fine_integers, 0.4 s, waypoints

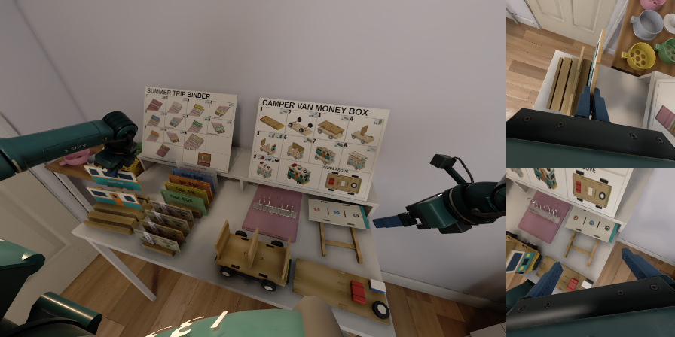R 474 -236 201, 40 31 -86, 61 -79 -1, 110. L 432 593 178, -4 54 -84, 100 8 1, 5. Base. Head 16 39. Camera 112 24 567, 75 22 -62, 28 -96 0
47370,-23589,20084,-27222,-9255,-7342,10956,43190,59350,17846,-18102,-19753,-5408,549,0,0,0,2833,6743

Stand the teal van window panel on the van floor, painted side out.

47341,-23526,20042,-27115,-9416,-7323,10956,43336,57254,22513,-19645,-18529,-5754,0,-60,7,2,2823,6752
